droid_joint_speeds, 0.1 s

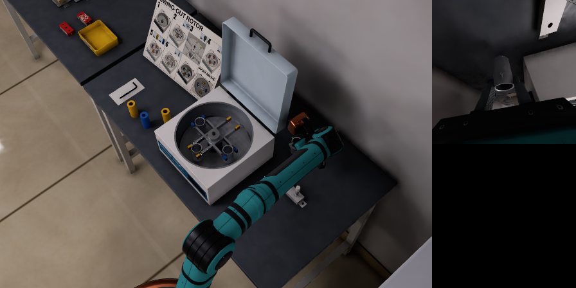R joints -40 18 87 37 72 -91, 589 610 111, -28 51 -81, -87 -50 -1, 39. Base. Camera 286 -316 1709, 0 51 -86, 99 -9 -5

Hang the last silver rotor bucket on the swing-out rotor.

[-0.01, -0.41, 0.17, -0.06, -0.01, 0.13, 0.74, 0.000, 0.000, 0.00]
